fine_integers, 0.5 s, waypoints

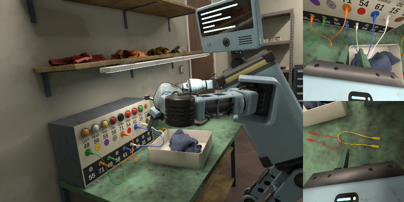R 556 -319 122, 0 57 -82, 100 0 0, 30. L 519 204 211, 55 -15 -82, -26 -97 0, 30. Base. Camera 68 1162 560, 41 -89 -20, -91 -39 -10
55646,-31891,12172,-18752,-18674,-5915,2960,51949,20437,21126,28979,-3818,9128,3016,0,0,0

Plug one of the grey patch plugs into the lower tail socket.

55617,-31899,12200,-18743,-18671,-5939,2960,51900,20408,21156,28988,-3816,9145,3016,-8881,-6491,-1890
